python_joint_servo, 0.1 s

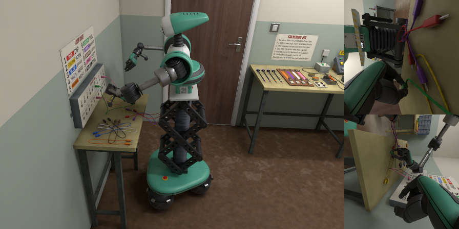R joints -24 68 26 112 121 -62 -128, 431 -318 980, 71 25 -66, -34 94 -1, 10, tips 15 29 124, 15 65 126, 6 44 74, -10 40 66, -22 39 60. L joints 70 23 -94 78 126 -81 -164, 345 -37 833, -15 -67 -72, 97 -22 1, 0, tips 15 -38 124, 16 -59 126, 6 -45 63, -10 -42 57, -22 -42 51. Torso joints 290. Base. Camera 35 1625 1768, 1 -85 -52, -100 -3 4
right.servo_j([-0.414, 1.181, 0.450, 1.952, 2.112, -1.077, -2.240])
right.gripper.move(0.010)
right.move_thumb(0.015, 0.029, 0.124)
right.move_index(0.015, 0.065, 0.126)
right.move_middle(0.006, 0.044, 0.074)
right.move_ring(-0.010, 0.040, 0.066)
right.move_little(-0.022, 0.039, 0.060)
left.servo_j([1.224, 0.407, -1.643, 1.359, 2.192, -1.417, -2.855])
left.gripper.move(0.000)
left.move_thumb(0.015, -0.038, 0.124)
left.move_index(0.016, -0.059, 0.126)
left.move_middle(0.006, -0.045, 0.063)
left.move_ring(-0.010, -0.042, 0.057)
left.move_little(-0.022, -0.042, 0.051)
torso.move(0.290)
base.move(0.000, 0.000, 0.000)

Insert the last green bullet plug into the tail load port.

right.servo_j([-0.414, 1.182, 0.449, 1.952, 2.112, -1.076, -2.239])
right.move_index(0.015, 0.064, 0.126)
right.move_middle(0.006, 0.043, 0.074)
right.move_ring(-0.010, 0.040, 0.065)
right.move_little(-0.021, 0.039, 0.060)
left.servo_j([1.252, 0.547, -1.632, 1.565, 2.225, -1.302, -2.745])
left.move_thumb(0.018, -0.058, 0.116)
left.move_index(0.020, -0.037, 0.117)
left.move_ring(-0.010, -0.042, 0.056)
left.move_little(-0.021, -0.041, 0.052)
